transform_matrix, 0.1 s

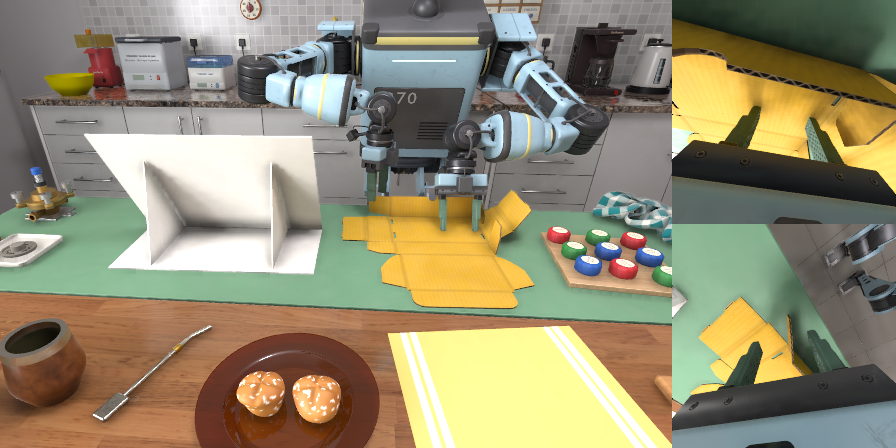R 405 -121 63, 6 -1 -100, -92 39 -6, 64. L 496 71 17, 40 1 -92, -3 100 0, 63. Base. Camera 1360 -161 442, -89 -6 -44, -7 100 0
right matrix: -0.394 -0.917 0.057 0.405 -0.919 0.394 -0.012 -0.121 -0.011 -0.057 -0.998 0.063; gripper: 0.064
left matrix: -0.916 -0.031 0.399 0.496 -0.028 1.000 0.013 0.071 -0.399 0.001 -0.917 0.017; gripper: 0.063
base: 0.000 0.000 0.000

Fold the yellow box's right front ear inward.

right matrix: -0.434 -0.899 0.056 0.423 -0.901 0.434 -0.006 -0.128 -0.019 -0.053 -0.998 0.030
left matrix: -0.923 -0.030 0.383 0.496 -0.025 1.000 0.018 0.072 -0.383 0.007 -0.924 0.002; gripper: 0.064
